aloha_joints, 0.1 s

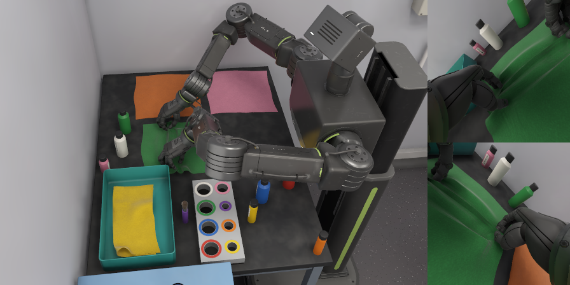R joints 95 64 -115 120 -136 54 -107, 500 -247 12, -1 0 -100, 100 2 -1, 3, tips 15 44 97, 17 55 104, 4 63 104, -10 59 102, -24 61 92. L joints 99 0 -118 95 58 -69 109, 496 -87 13, -1 0 -100, -100 -3 1, 29, tips 11 -22 105, 18 -59 105, 4 -68 105, -11 -43 103, -23 -42 92. Torso joints 609. Base. Camera 505 853 1107, -10 -68 -73, -99 12 3
[1.731, -0.006, -2.052, 1.657, 1.019, -1.212, 1.907, 0.36, 0.011, -0.022, 0.105, 0.018, -0.059, 0.105, 0.004, -0.068, 0.105, -0.011, -0.043, 0.103, -0.023, -0.042, 0.092, 1.654, 1.115, -2.011, 2.089, -2.375, 0.949, -1.860, 0.03, 0.015, 0.044, 0.097, 0.017, 0.055, 0.104, 0.004, 0.063, 0.104, -0.010, 0.059, 0.102, -0.024, 0.061, 0.092, 0.609, 0.000, 0.000, 0.000]

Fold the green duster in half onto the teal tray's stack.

[1.727, -0.007, -2.056, 1.655, 1.012, -1.212, 1.913, 0.00, 0.016, -0.059, 0.088, 0.017, -0.041, 0.100, 0.004, -0.057, 0.103, -0.011, -0.058, 0.102, -0.023, -0.059, 0.092, 1.649, 1.117, -2.013, 2.091, -2.380, 0.948, -1.856, 0.00, 0.017, 0.059, 0.088, 0.017, 0.042, 0.100, 0.004, 0.053, 0.102, -0.010, 0.056, 0.101, -0.024, 0.059, 0.091, 0.609, 0.000, 0.000, 0.000]
